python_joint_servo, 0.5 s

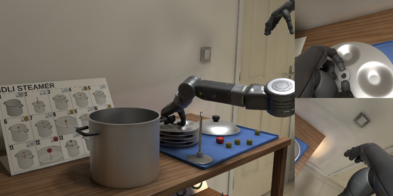R joints 116 4 -61 82 72 -115 70, 436 41 459, 0 0 -100, 100 0 0, 96, tips 15 -12 123, 21 106 124, 4 106 125, -13 107 122, -28 104 102. L joints 55 56 -37 50 81 -56 1, 592 536 70, 9 -33 -94, -97 -26 0, 8, tips 17 -30 106, 21 -63 109, 7 -43 69, -10 -40 61, -21 -40 55. Torso joints 317. Base. Camera -234 1372 403, 76 -63 -18, -64 -77 0
right.servo_j([2.019, 0.075, -1.067, 1.422, 1.252, -2.004, 1.220])
right.gripper.move(0.096)
right.move_thumb(0.015, -0.012, 0.123)
right.move_index(0.021, 0.106, 0.124)
right.move_middle(0.004, 0.106, 0.125)
right.move_ring(-0.013, 0.107, 0.122)
right.move_little(-0.028, 0.104, 0.102)
left.servo_j([0.960, 0.973, -0.648, 0.879, 1.407, -0.979, 0.018])
left.gripper.move(0.008)
left.move_thumb(0.017, -0.030, 0.106)
left.move_index(0.021, -0.063, 0.109)
left.move_middle(0.007, -0.043, 0.069)
left.move_ring(-0.010, -0.040, 0.061)
left.move_little(-0.021, -0.040, 0.055)
torso.move(0.317)
base.move(0.000, 0.000, 0.000)

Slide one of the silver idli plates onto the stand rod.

right.servo_j([2.019, 0.077, -1.066, 1.427, 1.254, -2.006, 1.223])
left.servo_j([0.971, 1.117, -0.593, 1.043, 1.463, -1.120, 0.053])
left.gripper.move(0.000)
left.move_thumb(0.019, -0.041, 0.101)
left.move_index(0.020, -0.050, 0.101)
left.move_middle(0.007, -0.043, 0.064)
left.move_ring(-0.010, -0.040, 0.058)
left.move_little(-0.021, -0.041, 0.052)
